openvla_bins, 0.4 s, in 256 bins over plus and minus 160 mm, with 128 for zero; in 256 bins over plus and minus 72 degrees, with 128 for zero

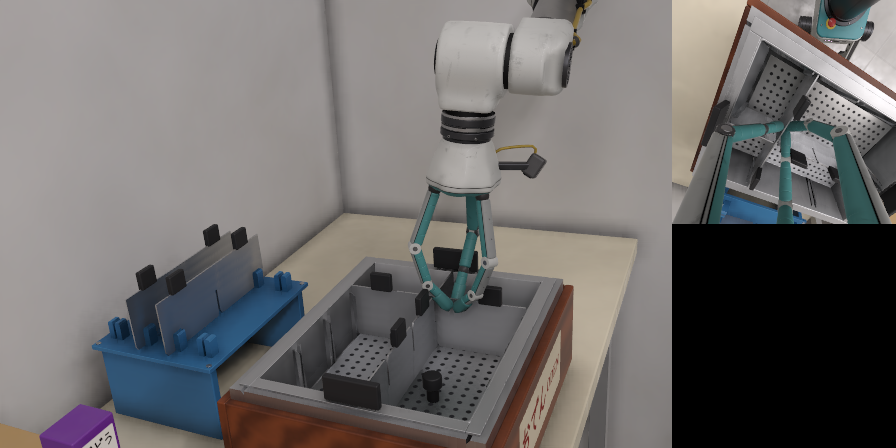R 144 93 927, -1 93 35, -46 31 -83, 4, tips 0 -7 198, 7 6 199, -6 6 199. Base. Camera 1325, -9 -93 -36

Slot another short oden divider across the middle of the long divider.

75 88 120 129 157 138 34 128 121 129 134 131 129 121 130 129 128 128 128
